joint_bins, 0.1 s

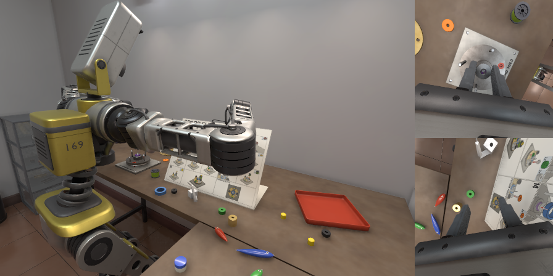R joints 115 91 -107 122 -76 98 -91, 297 -357 147, -10 14 -98, 83 56 0, 54. L joints 119 73 -124 139 -85 60 -14, 308 188 108, 9 -33 -94, -97 -24 -1, 29. Torso joints 361. Base. Camera -273 -723 453, 75 60 -28, 63 -78 1

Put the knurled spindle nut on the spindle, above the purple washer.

128 128 128 128 128 128 128 126 115 130 137 128 122 129 128 1 128 128 128 128
